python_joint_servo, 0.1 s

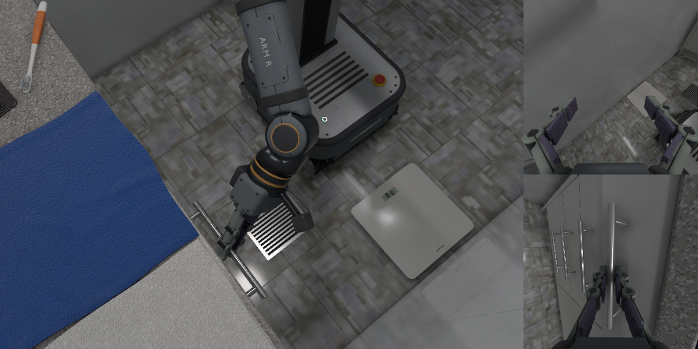R joints 6 26 46 -29 -44 15, 406 -616 742, 18 -71 -68, 0 -69 73, 11. L joints -28 31 111 45 -34 138, 444 255 885, 69 -30 -66, -57 -78 -24, 106. Torso joints 833. Camera 576 -651 1459, -31 21 -93, 61 80 -3
right.servo_j([0.109, 0.451, 0.809, -0.513, -0.766, 0.268])
right.gripper.move(0.011)
left.servo_j([-0.492, 0.544, 1.941, 0.790, -0.587, 2.410])
left.gripper.move(0.106)
torso.move(0.833)

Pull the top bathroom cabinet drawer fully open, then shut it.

right.servo_j([0.126, 0.455, 0.781, -0.527, -0.753, 0.273])
right.gripper.move(0.000)
